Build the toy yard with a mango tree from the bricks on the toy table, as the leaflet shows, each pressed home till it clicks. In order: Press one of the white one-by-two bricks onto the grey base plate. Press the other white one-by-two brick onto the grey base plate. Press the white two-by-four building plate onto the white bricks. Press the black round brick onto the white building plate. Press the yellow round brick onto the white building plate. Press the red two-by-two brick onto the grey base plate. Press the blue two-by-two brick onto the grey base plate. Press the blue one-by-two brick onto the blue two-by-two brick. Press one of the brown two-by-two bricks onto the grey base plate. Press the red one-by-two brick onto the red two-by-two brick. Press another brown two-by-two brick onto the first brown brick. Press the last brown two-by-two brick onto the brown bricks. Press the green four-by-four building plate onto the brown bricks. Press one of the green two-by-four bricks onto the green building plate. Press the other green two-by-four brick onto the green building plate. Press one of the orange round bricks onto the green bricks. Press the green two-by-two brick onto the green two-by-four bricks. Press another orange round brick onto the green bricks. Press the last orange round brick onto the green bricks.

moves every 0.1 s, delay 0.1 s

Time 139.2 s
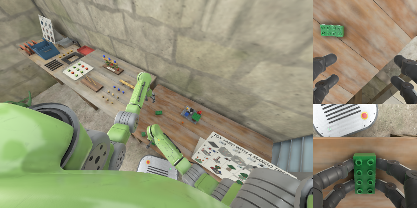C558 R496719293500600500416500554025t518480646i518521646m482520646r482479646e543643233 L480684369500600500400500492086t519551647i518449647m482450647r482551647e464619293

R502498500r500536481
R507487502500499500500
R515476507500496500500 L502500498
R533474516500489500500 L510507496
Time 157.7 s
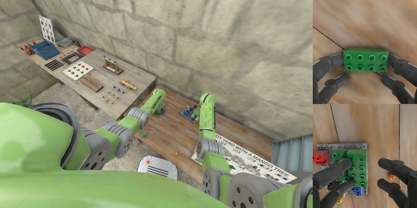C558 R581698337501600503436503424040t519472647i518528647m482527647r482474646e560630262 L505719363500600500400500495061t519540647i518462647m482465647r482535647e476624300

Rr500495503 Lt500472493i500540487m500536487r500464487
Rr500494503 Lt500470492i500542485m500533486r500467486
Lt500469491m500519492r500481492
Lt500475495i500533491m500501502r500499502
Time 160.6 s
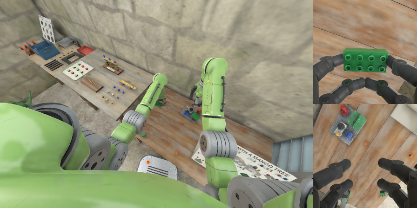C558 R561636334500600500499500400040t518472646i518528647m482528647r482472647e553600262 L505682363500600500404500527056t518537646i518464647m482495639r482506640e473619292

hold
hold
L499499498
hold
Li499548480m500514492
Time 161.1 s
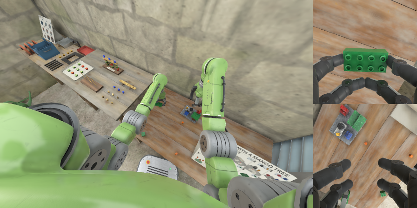C558 R561636334500600500498500400040t518472646i518528647m482528647r482472647e553600262 L505682363500600500404500527056t518537646i518464647m482495639r482506640e473619292

Li499548480
Li499548480
Li499548480 B500499499
Li498548480 B501494491
Li498548480 B504484475
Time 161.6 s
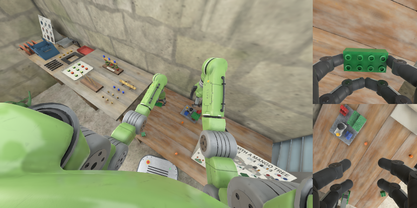C558 R561636334500600500498500400040t518472646i518528647m482528647r482472647e553600262 L505682363500600500404500527056t518537646i518464647m482495639r482506640e473619292

Li498548480 B506472458
Li498548480 B508463445
Li498548480 B509458438
Li498548480 B509456435
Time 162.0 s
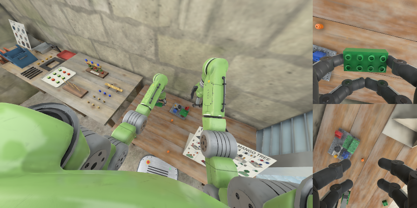C558 R562636334500600500498500400040t518472646i518528647m482528647r482472647e552600263 L507682362500600500404500527056t518537646i518464647m482495639r482506640e471619291

Li498548480 B508458439
Li498548480 B507465448
Li498548480 B505474460
R493497499 Li498548480 B503486477
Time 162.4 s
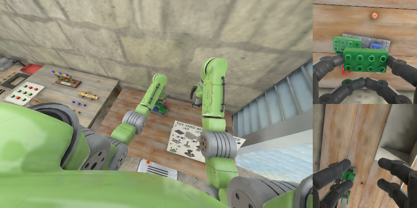C558 R560636334499600500498500400040t518472646i518528647m482528647r482472647e548600262 L504682362499600500404499527056t518537646i518464647m482495639r482506640e468619291

Li498548480
Lt501467489i497548480
Li497548480
Li497548480
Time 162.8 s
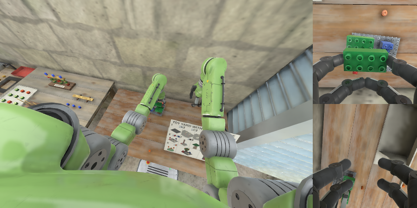C558 R560636334500600500498500400040t518472646i518528647m482528647r482472647e553599262 L505682363500600500404500527056t518537646i518464647m482495639r482506640e473619292

Li497548480
Li497548480
Li497548480
Li497548480
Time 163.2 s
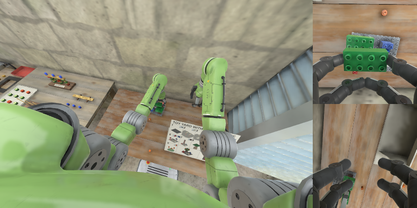C558 R561636334500600500498500400040t518472646i518528647m482528647r482472647e553600262 L505682363500600500404500527056t519537646i518464647m482495639r482506640e473619292

Li497548480
Li497548480
L502505502500501500500i497548480
L510516509500504500500i497548480
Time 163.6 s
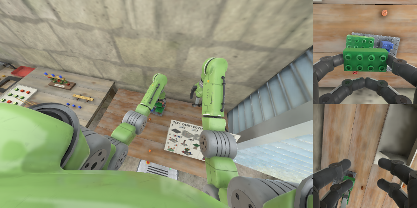C558 R561636334500600500498500400040t518472646i518528647m482528647r482472647e554600262 L505682363500600500404500527056t519537646i518464647m482495639r482506640e473619292

L516526514500506500500i497548480
L514531513500506500500i497548480
L510529508501504499500i497548480
L504522503i497548480
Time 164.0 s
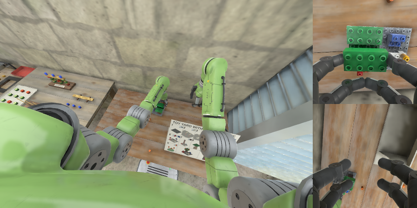C558 R561636334500600500498500400040t518472646i518528647m482528647r482472647e553600262 L510694368499600499406500535056t519537646i518464647m482495639r482506640e477618299

L500512499i498548480
L499504498i498548480
Li498548480
Li498548480
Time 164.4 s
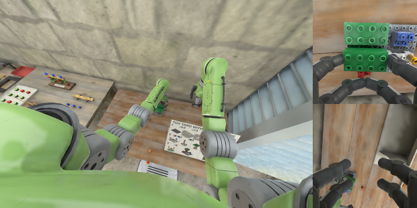C558 R561636334500600500498500400040t518472646i518528647m482528647r482472647e553600262 L511699368500600500406500535056t519537646i518464647m482495639r482506640e478619300

Li498548480
Li498548480
Li498548480
L500499500i498548480
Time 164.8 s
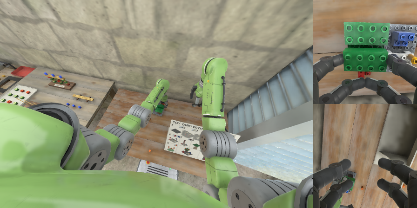C558 R561636334500600500498500400040t518472646i518528647m482528647r482472647e553600262 L511699368500600500406500535056t519537646i518464647m482495639r482506640e478619300

Li498548480
L500499499i498548480
Li498548480
Li498548480
Li498548480
L499501496i498548480
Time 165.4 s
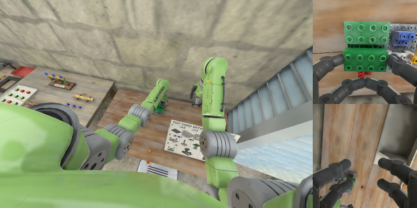C558 R561636334500600500498500400040t518472646i518528647m482528647r482472647e553600262 L511699369500600500406500535056t519537646i518464647m482495639r482506640e478618301

L497503493i498548480
L497502494i498548480
Li498548480
Li498548480
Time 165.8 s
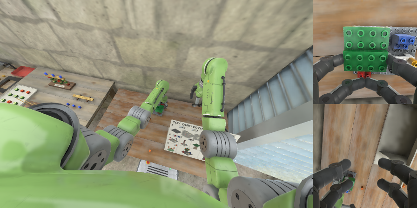C558 R561636334500600500498500400040t518472646i518528647m482528647r482472647e553600262 L511700367500600500406500535056t519537646i518464647m482495639r482506640e478620299

Li498548480
L500500499i498548480
L499502499i498548480
L499503498i498548480
L499505498i498548480
L499506498i498548480
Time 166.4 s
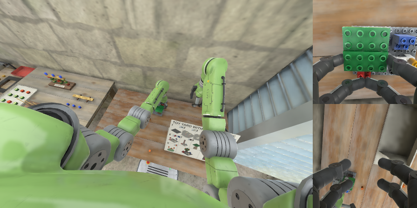C558 R561636334500600500498500400040t518472646i518528647m482528647r482472647e553600262 L510701367500600500406500535056t519537646i518464647m482495639r482506640e478620299

Li498548481
Lt499467490i498548481
Li498548481
Li498548481
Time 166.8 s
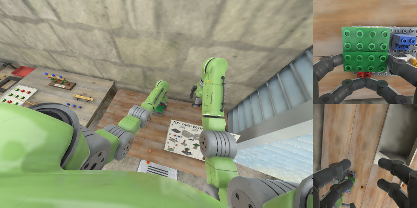C558 R561636335500600500498500400040t518472646i518528647m482528647r482472647e553600263 L511701368500600500406500535056t519536646i518464646m482495639r482506640e478620300

Lt500473493i498540487m500511494r500489494
L499503498t500490498i499516497m500504498r500496498
L499500498t500501500i500500501m500499500r500501500
Lt500501500i500499500
Lt500501500i500499500m500499500r500501500
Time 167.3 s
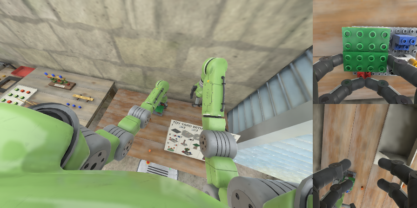C558 R561636334500600500498500400040t518472646i518528647m482528647r482472647e553600262 L510701367500600500406500535060t518538646i518462647m482494640r482507640e478620300

Lt500502500i500499500m500498500r500502500
Lt500505500i500496500m500493501r500507501
Lt500511500i500490500m500477505r500522505
Lt500509500i500489500m500469506r500531506
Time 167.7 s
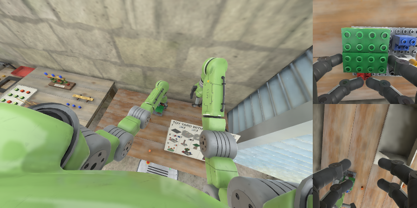C558 R561636334500600500498500400040t518472646i518528647m482528647r482472647e553600262 L510701367500600500406500535064t518540646i518460647m482491640r482509640e478620299

Lt500504500i500494500m500472505r500527505
Lt500498500i500500499m500482502r500517502
L500497499t500496500i500504499r500508500
L500491499t500496500i500505500m500496500r500504500
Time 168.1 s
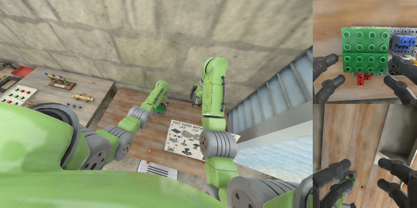C558 R561636334500600500498500400040t518472646i518528647m482528647r482472647e553600262 L510701367500600500406500535079t518547646i518452647m482459647r482540647e478620299

L500485499i500503500
L500482499
L501484498r500501500
L504491497
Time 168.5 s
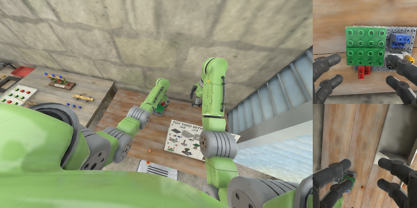C558 R561636334500600500498500400040t518472646i518528647m482528647r482472647e553600262 L510696367500600500406500535072t518544646i518456646m482457646r482543647e477619298

L510497496
L519500493
L523501492
L518501493
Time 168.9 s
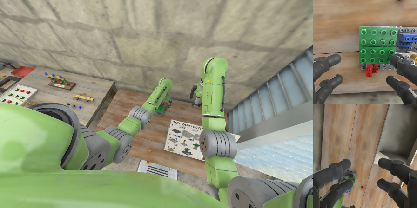C558 R561636334500600500498500400040t518472646i518528647m482528647r482472647e553600262 L515694365500600500406500535072t518544646i518456646m482457646r482543647e479618298

L511502495
L504506497
L500509498
L499510498
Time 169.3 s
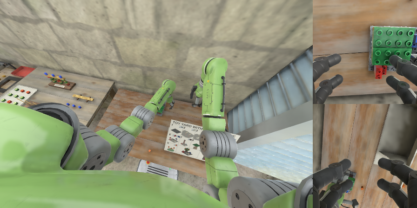C558 R561636334500600500498500400040t518472646i518528647m482528647r482472647e553600262 L521696363500600500406500535072t519544646i518456646m482457646r482543647e482618298

L498512497
L498512497
L498515496
Lt500501501
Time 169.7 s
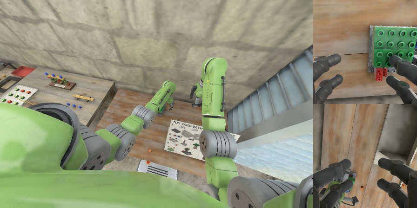C558 R561636335500600500498500400040t518472646i518528647m482528647r482472647e553600263 L521699364499600501406499535071t519543645i518456646m482457646r482543647e483618300

Lt500501502
hold
hold
R514502495i500498499m500498499r500502499 L497504497t499501502
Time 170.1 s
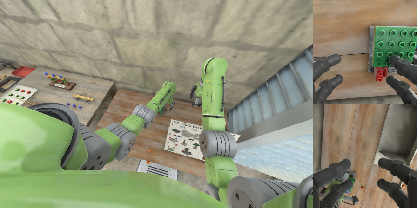C558 R561636335500600500498500400040t518472646i518528647m482528647r482472647e553600263 L521699364497600501406497535071t519543646i518456646m482457646r482543647e484618300

R531504489t500501501i500499500m500499500r500501500 L498497499
R545506480500501500500t500501500 L499491500
R554507472 L498486499
R557508464e515510481 L493483495500501499500
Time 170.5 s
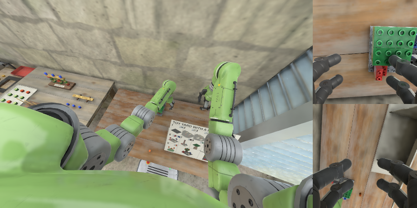C558 R576638328500600500498500400039t518473647i518527647m482527647r482473647e557601258 L521696363499600500406499535072t518544648i518456646m482457646r482543647e483617298

R554508459500501500500e513513482 L485484491500502499500t500500499
R550509454 L468491485500507500500
R547509452499501499500 L453499479500512500500
R544509451499501499500e506509480 L446504475500516500500e469522467
